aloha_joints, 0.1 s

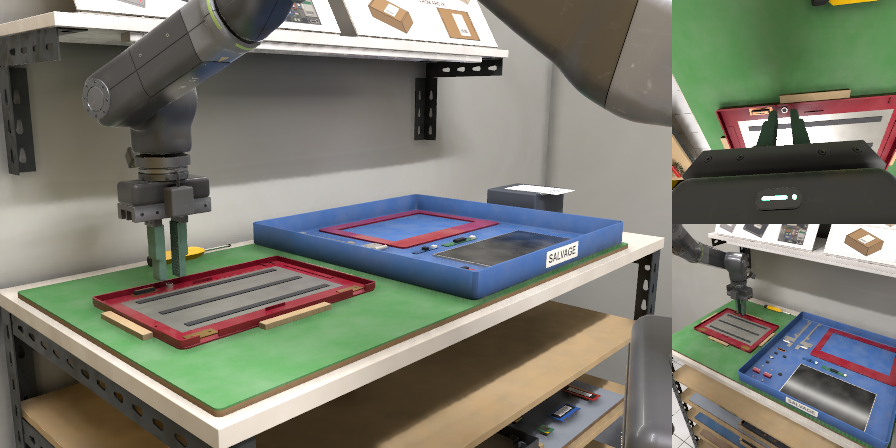R joints 5 66 48 0 65 15, 733 -127 838, 0 0 -100, -35 -94 0, 18. Torso joints 462. Base. Camera 179 532 1064, 42 -89 -20, -91 -42 0
[0.092, 1.160, 0.842, 0.002, 1.139, 0.263, 0.16, 0.462, 0.000, 0.000, 0.000]

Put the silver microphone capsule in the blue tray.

[0.093, 1.164, 0.842, 0.002, 1.134, 0.263, 0.16, 0.462, 0.000, 0.000, 0.000]
